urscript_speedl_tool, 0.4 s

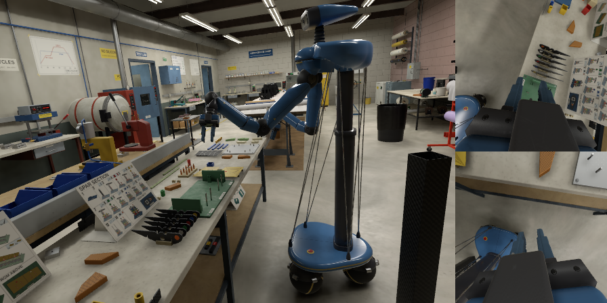R 329 480 2187, -34 94 -2, -7 0 100, 26. L -123 262 1302, -15 82 -55, -99 -10 12, 34. Base. Camera 1434, -2 25 97, 100 9 0

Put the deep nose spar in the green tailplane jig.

speedl(in_tool([0.000, 0.000, 0.000, 0.00, 0.00, 0.00]), a=5) # right
rq_move(185) # right
speedl(in_tool([0.000, 0.000, 0.000, 0.00, 0.00, 0.00]), a=5) # left
rq_move(162) # left
set_base([0.104, 0.027, -0.043])
